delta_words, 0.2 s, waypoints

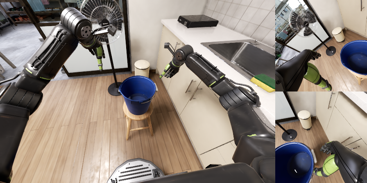R 175 445 550, -51 86 -7, 52 37 77, 66, tips 15 9 125, 21 88 126, 4 91 125, -12 91 122, -28 93 108. L -186 287 466, 0 100 0, 15 0 -99, 96, tips 15 12 123, 21 -106 124, 4 -106 125, -13 -107 122, -28 -104 102. Camera 1274, 0 74 67, 100 0 0

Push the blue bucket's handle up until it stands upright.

R left 18 down 40 away 19 tipnear 4 cw 5 tipright 2 open 6t500494500i500502500m500500500r500500500l500500500 L right 0 tipaway 0
